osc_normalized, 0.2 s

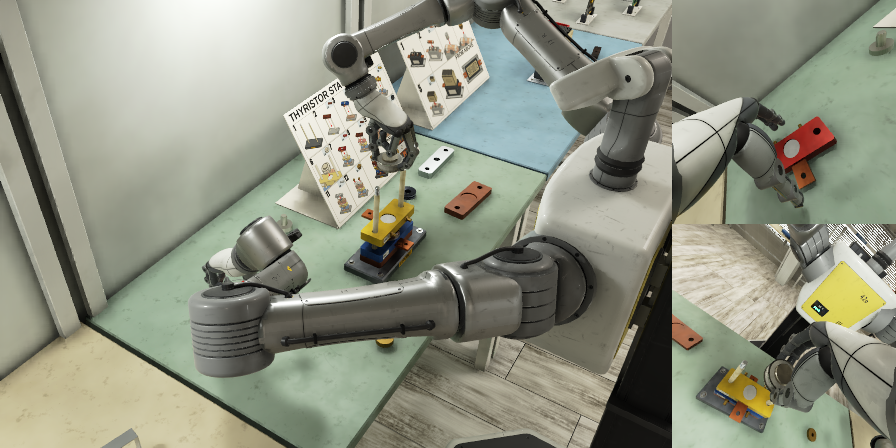R 496 -96 259, 1 0 -100, -100 -5 -1, 45, tips 14 20 134, 27 80 135, 7 82 135, -11 47 60. L 644 236 48, 0 0 -100, -100 4 0, 104, tips 9 10 133, 26 -113 135, 7 -113 135, -11 -44 71. Base. Camera -80 903 987, 46 -64 -62, -81 -58 0

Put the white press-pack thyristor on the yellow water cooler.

[-0.008, -0.003, -0.215, -0.002, 0.008, -0.010, 0.42, 0.000, 0.000, 0.000, 0.000, 0.000, 0.000, 0.000, 0.000, 0.000, 0.000, 0.000, 0.000, 0.000, 0.000, 0.000, 0.000, 0.000, 0.000, -1.00, 0.000, 0.000, 0.000, 0.000, 0.000, 0.000, 0.000, 0.000, 0.000, 0.000, 0.000, 0.000, 0.000, 0.000, 0.000]
